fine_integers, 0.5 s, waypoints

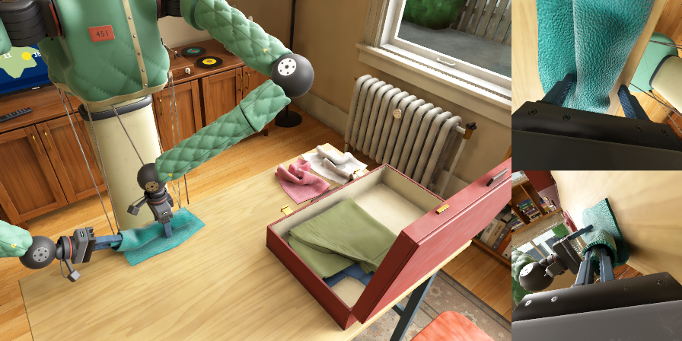R 466 -224 60, 0 93 -37, -23 -36 -90, 11. L 444 -72 16, 0 0 -100, -100 0 0, 80. Base. Camera 1314 -293 939, -64 44 -63, 56 83 1
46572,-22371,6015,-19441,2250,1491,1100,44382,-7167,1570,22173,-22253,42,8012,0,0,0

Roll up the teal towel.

46321,-21688,5924,-19096,4787,3275,679,44344,-7154,1479,22150,-22238,7,8012,-5,0,2
